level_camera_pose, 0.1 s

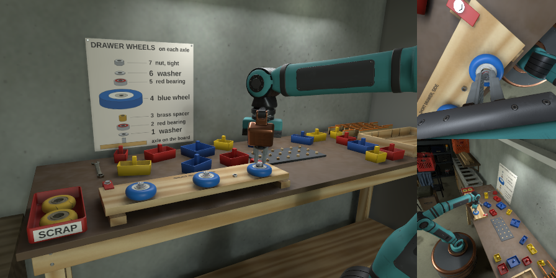R 158 257 814, -1 100 0, 97 1 -23, 12. Base. Camera 345, 0 24 97, 100 -1 0
R540564454499600500597501477012 B500500500

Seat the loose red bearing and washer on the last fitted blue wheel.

R540568453500600500597500477012
